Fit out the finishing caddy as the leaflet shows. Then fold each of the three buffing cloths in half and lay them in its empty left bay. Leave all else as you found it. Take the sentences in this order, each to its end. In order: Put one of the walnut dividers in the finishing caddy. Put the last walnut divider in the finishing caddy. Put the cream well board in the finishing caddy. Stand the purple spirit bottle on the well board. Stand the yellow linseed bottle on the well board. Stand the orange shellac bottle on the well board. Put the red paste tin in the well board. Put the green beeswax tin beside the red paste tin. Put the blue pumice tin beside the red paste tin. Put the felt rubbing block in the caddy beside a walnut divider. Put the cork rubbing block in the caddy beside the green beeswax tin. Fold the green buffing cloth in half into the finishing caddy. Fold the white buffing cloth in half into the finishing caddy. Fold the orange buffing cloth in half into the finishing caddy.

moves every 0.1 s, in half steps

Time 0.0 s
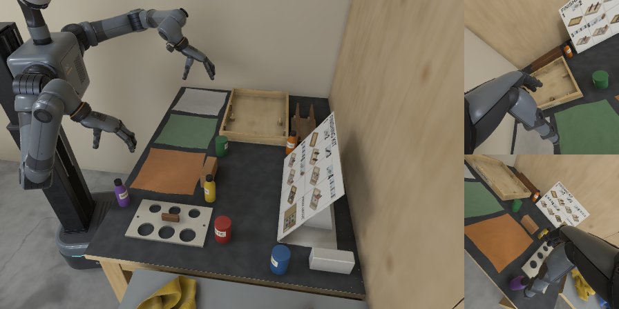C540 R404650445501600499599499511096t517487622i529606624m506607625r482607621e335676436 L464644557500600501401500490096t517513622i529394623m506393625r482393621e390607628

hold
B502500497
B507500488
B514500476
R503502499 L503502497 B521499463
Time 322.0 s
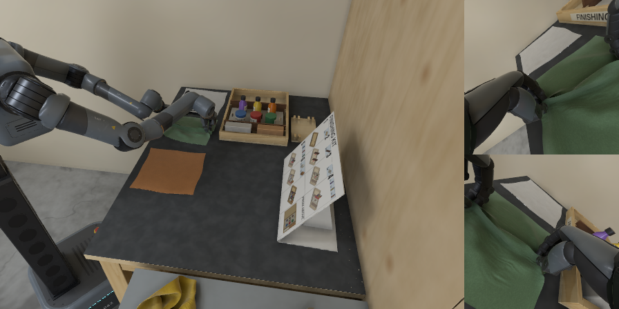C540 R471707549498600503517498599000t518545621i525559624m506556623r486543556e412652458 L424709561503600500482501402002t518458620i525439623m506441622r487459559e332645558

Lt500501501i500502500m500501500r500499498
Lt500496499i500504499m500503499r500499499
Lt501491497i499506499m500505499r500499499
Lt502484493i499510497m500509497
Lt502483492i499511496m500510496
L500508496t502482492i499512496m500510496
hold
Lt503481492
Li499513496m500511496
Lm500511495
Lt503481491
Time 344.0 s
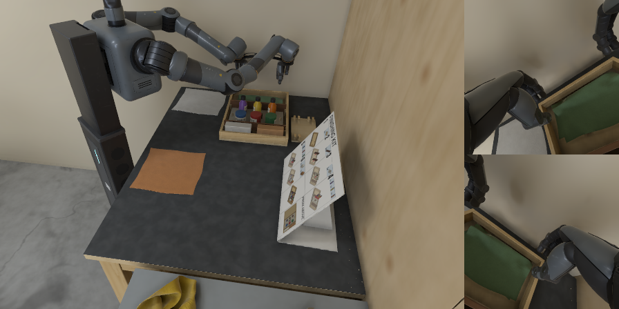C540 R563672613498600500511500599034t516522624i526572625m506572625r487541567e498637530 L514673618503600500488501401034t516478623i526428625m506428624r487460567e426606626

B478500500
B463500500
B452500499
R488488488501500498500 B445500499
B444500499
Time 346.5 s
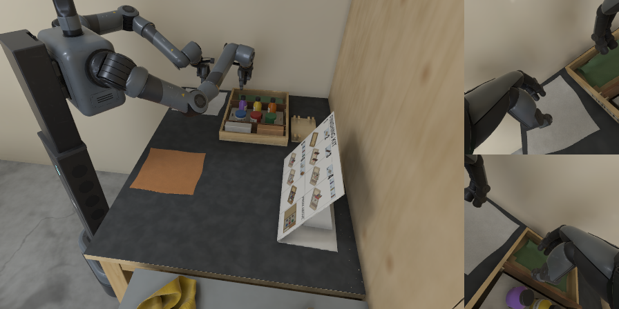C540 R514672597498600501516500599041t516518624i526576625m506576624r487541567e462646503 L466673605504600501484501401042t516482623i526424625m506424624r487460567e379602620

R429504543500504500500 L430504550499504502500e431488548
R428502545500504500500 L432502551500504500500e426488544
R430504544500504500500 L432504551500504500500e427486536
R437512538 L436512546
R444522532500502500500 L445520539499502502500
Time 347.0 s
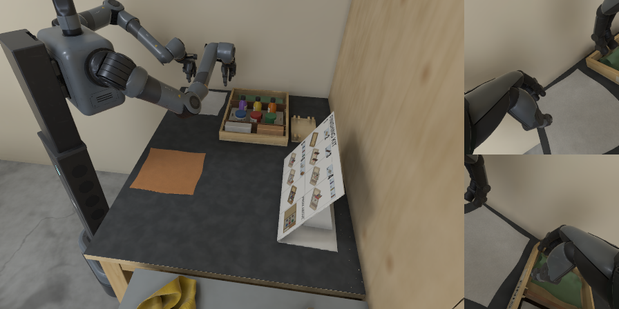C540 R493673610498600500520500598041t516518624i526576625m506576624r487541567e455651508 L445675619504600500480501402042t516482623i526424625m506424624r487460567e359599630

R455536528500502500500 L457534533
R465548524 L466548527500502500500
R477558516 L476558520
R485564509500502500500 L485562513
R491560505 L492562508e505526498
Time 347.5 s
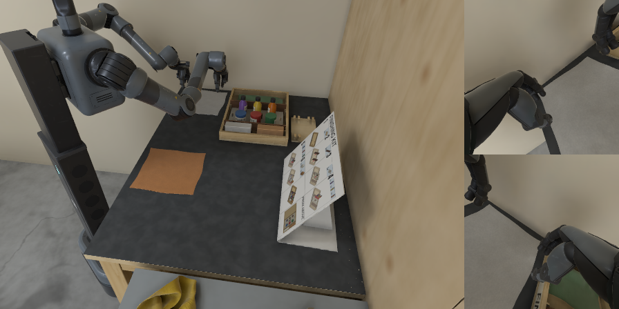C540 R484685616498600500521500598041t516518624i526576625m506576624r487541567e450655510 L437686625503600500478500402042t516482623i526424625m506424624r487460567e351605632

R494554504 L494556504
R497544503e500502496 L496544505
R497534503e510492491 L497536503
R497526501e507496494 L497528501
R497518501 L497518501
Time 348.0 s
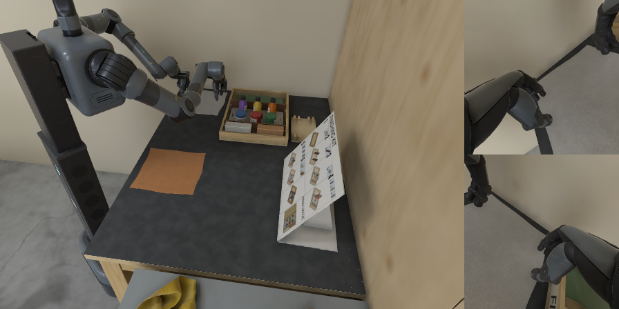C540 R483698617498600500521500598041t516518624i526576625m506576624r487541567e449656509 L435700627503600500478500402042t516482623i526424625m506424624r487460567e353610632

R500510500 L499510502
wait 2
L498498499
hold
R500504500 L500504500
R499510502 L499510502
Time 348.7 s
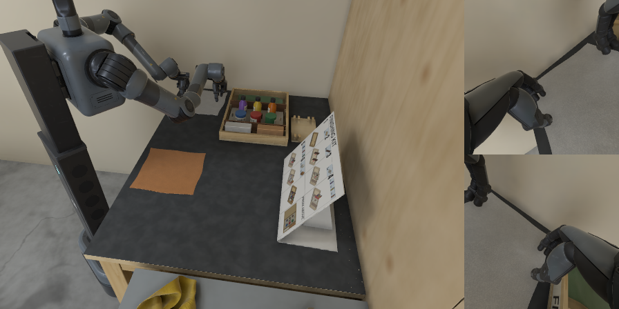C540 R483700617498600500521500598041t516518624i526576625m506576624r487541567e449657509 L435701627504600500478500402042t516482623i526424625m506424624r487460567e353611632

R498516504 L499516502
R498520504502500501500 L498518504501502503500
R499520502 L498518504
R499518502 L499516502
R499512502 L500512500
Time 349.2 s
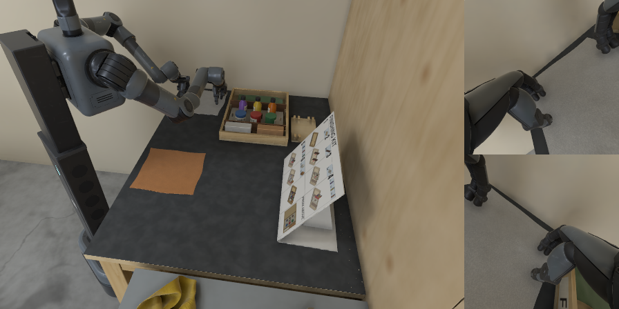C540 R482705618498600501521499598041t516518624i526576625m506576624r487541567e448657510 L435706628502600500477501403042t516482623i526424625m506424624r487460567e354613631

R497508501 L500510500
hold
R500502500
L500498500
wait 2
R500502500 L500502500
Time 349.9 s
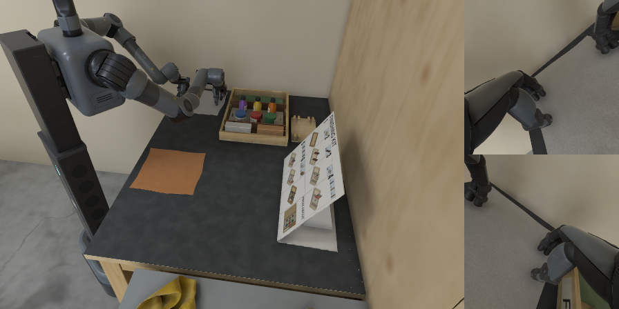C540 R482706618498600501521499598041t516518624i526576625m506576624r487541567e448657510 L435707628502600500477500403042t516482623i526424625m506424624r487460567e354614631

R500506500 L500506500
R500508500 L498506499
R500508500499500502500 L500506500
Rt501500500m500501501 L500508500
L502508501
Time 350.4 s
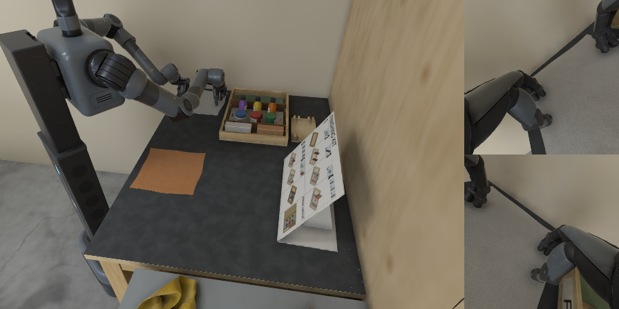C540 R482707618497600501521500598042t516518624i526576625m506575624r487541567e448657511 L435709628502600500477501403042t516482623i526424625m506424624r487460567e354615631

L500508500
R499510497 L500508500
Lt501500501
Lm500500501
Rm500502501
Rt501502500i500498500m500499501 Lt501498500i500502500m500502501
Rt501506499m500498500r500500499 L500508500t501495499m500502500
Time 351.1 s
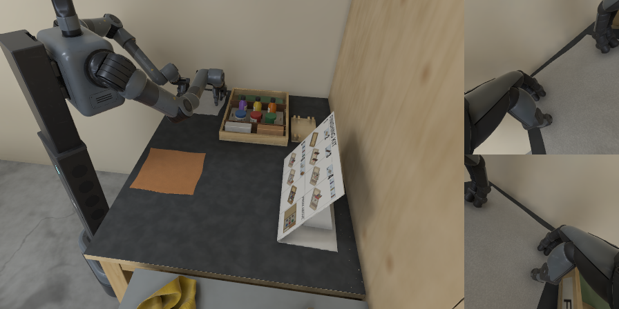C540 R482707618498600502521499598041t517518624i526575625m506576624r487541567e447657510 L435708628502600500477501403041t516482624i526425625m506424625r487460567e354615631

Rt501512498i500495499m500495499r500500497 Lt501490498i500504499m500504499r500500498
Rt501516497i499493499m500493498 L500506500t501489498i500505499m500505499r500500497
Rt501515497i499493499m500492498r500500497 L500506500t501489498m500505499
R499510497t501511497i500493499m500491498r500500497 Lt501487497i500506499m500508498r500500497
Rt501507498i500494499m500492499r500500497 L499506497t501487497i499507499m500509498r500500497
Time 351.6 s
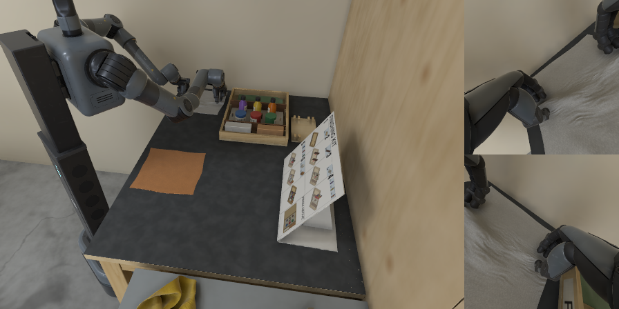C540 R482707618498600502521499598015t518537620i526569624m506567622r487541562e447657510 L435709628502600500477501403020t517467621i525432623m506429623r487460563e354615631

Rt499488503i500501501m500502502r500500504 L499506497t501488497i499507499m500509498
R500500500500500500500 L500500500500500500500i500506499m500507499r500500497
Lt501495499i499506499m500505499
Rt499494501m500503501 Lt500496499i500505499m500504499r500499497
Rm500502501 Lt500496500i500504500m500504500
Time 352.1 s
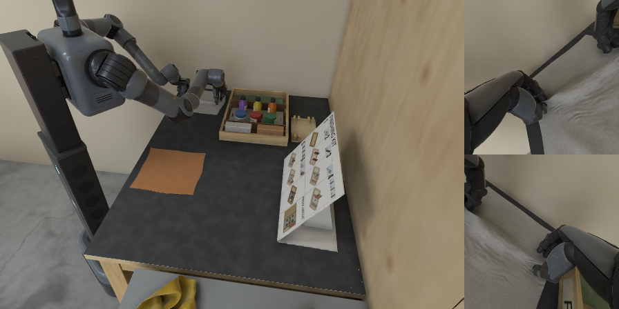C540 R482707618498600502522498598027t517526623i526570625m506569624r487541567e447657510 L435709628502600500477501403001t518457619i525440622m506439621r487459559e354615631

Rt499496501m500502501 Li500504500r500499498
Rm500502501 Lt500499501i500502500r500499498
Rt500496501 Lt500502501i500502500m500501501
Rm500502501 Lt499504502i500501500m500500501r500499499
R501504498 Lt500496499i500504499m500503499r500499501
R501506498m500503501 L500504500t501486494i499509497m500508497
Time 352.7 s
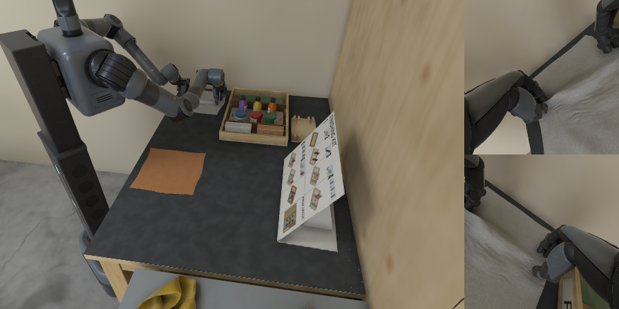C540 R482707619498600502522499598029t517524624i526570625m506569624r487541567e447657510 L435709628502600500477501403001t518459621i525441623m506441623r487458556e354615631

Lt502482492i499510497m500510496
R500508500 L500506500
Lt503482492i499511497r500500499
Li499511496m500508496
R501510498t500496500 L500508500t503481492
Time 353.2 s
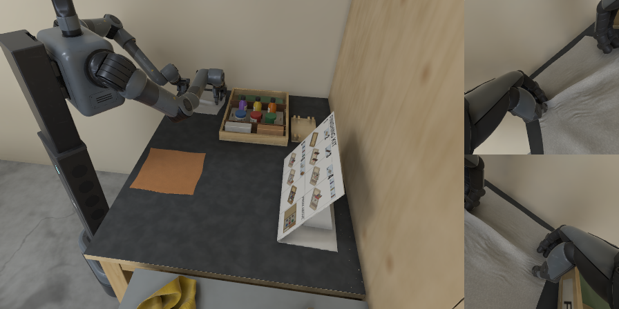C540 R482707619498600502521498598030t517524624i526570625m506570624r487541567e447657511 L435709628503600501477501403000t517457621i524442624m506444622r486457557e354616631

Lt503481491m500509496
Li499512495
Lt503481491i499512496
R500510500 Lt503480491
Rt499496501
Lm500509496
Li499513495
Rt500500501i500499500m500500501 L500508500m500510496
Rt501509498i500495499m500496499r500500498
Rt502517496i499491498m500492498r500500497 Lt503479490
Rt502519495i499491498m500491497
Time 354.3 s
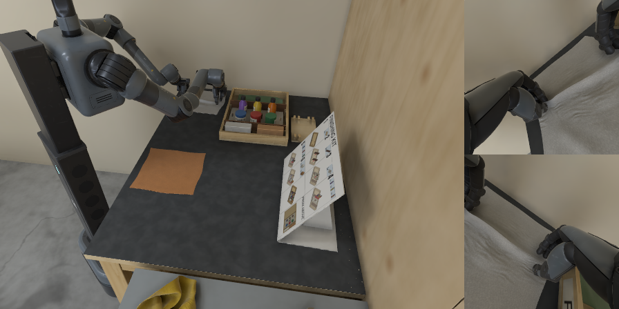C540 R482707618498600502521499598017t517531622i525564623m506565623r487541565e447657511 L435709628503600501477502403000t517457621i524443624m506445623r486457557e354616631

Rt502520494i499491498m500490497r500500497
Rr500500497
R501508498t500503500i500497500m500496500
Rt499497502i500499500m500500501r500500497
R501510498t499495503i500499501m500501502 L500506500
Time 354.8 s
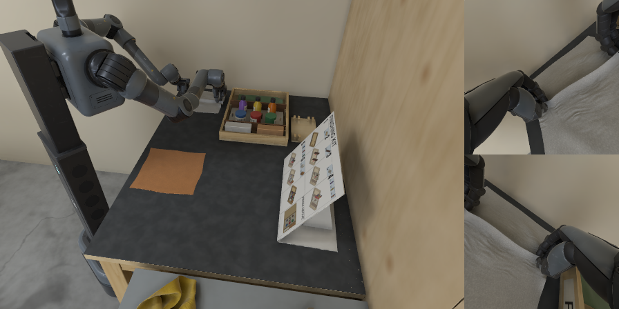C540 R482707619498600503521498598001t518542620i525560623m506558622r487541560e447657511 L435709628503600501477502403000t517457621i524443624m506445623r486457557e354616631

Rt499494503r500500497
Rt499495502i500500501m500501501r500501498 L500508500
Rt500496501r500501499
Rt500495501m500502501r500501501
Rt500494502i500503501m500503502r500499504
Rt499492502i500504501m500505502r500499505
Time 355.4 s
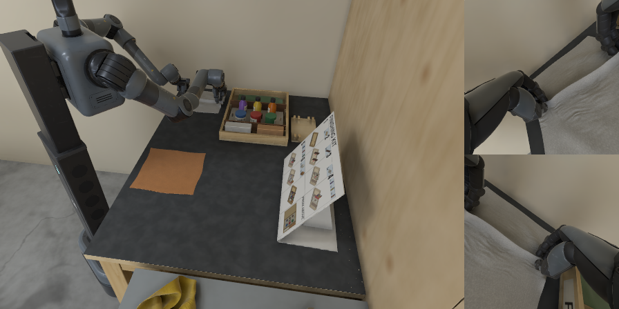C540 R482707619498600503521498598005t517538622i525559624m506559623r487542560e447657511 L435709628503600501477502403000t517457621i524443624m506445623r486457557e354616631

Rt499492502i500505501m500506502r500499506
Rt499490502i500505501m500506502r500499505
Rt499489502i500506501m500507502
Rt499489502m500507502 L501510498
Rt499491502m500505502
